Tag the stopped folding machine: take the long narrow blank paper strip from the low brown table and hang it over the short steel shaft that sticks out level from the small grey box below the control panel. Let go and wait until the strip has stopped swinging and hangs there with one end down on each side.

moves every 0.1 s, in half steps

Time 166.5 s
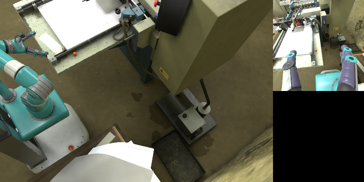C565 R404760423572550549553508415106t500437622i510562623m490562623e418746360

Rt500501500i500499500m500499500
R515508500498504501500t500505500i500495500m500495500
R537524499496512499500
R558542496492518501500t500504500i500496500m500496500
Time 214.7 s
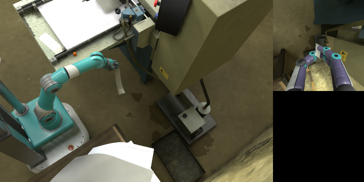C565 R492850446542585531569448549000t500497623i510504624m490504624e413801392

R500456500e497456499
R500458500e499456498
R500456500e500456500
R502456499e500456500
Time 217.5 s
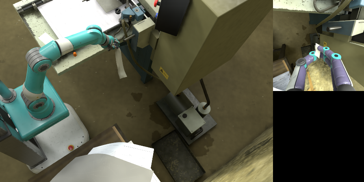C565 R492794446542585531569448549000t500497623i510504624m490504624e413744392

R502500499499494492500
R506502498498486486500
R507502496496480480500
R509504495493476479500
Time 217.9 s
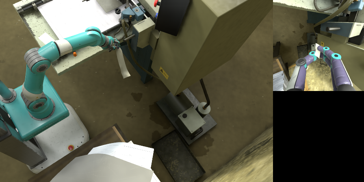C565 R493795445547582533560443556000t500497623i510504624m490504624e411743390

R509504495492474475500
R511506496491474473500
R511506496491476471500
R510506497489476472500
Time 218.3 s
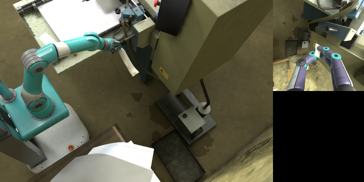C565 R495796445555575538538438568000t500497623i510503624m490504624e409742388

R510506499489476472500
R510506499489476472500
R510504499486478471500
R510504499486480469500
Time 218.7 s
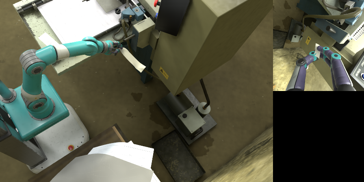C565 R497797444562566542513439578000t500497623i510503624m490504624e408742387

R509506501486480469500
R511508501486482471500
R509506501485482471500
R509506501484482469500
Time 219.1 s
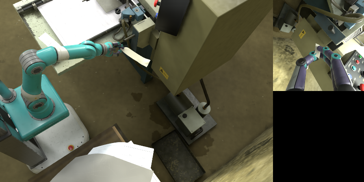C565 R499798445570556544489447584000t500497623i510503624m490504624e408742387

R509508501482484470500
R509508501482486470500
R509506503481488468500
R508506504480488469500
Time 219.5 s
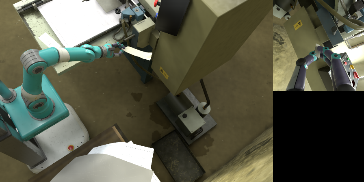C565 R501799445576546546470463588000t500497623i510503624m490504624e409742388

R508508504480488469500
R508508504480488469500
R505506503480490469500
R505504503478490469500
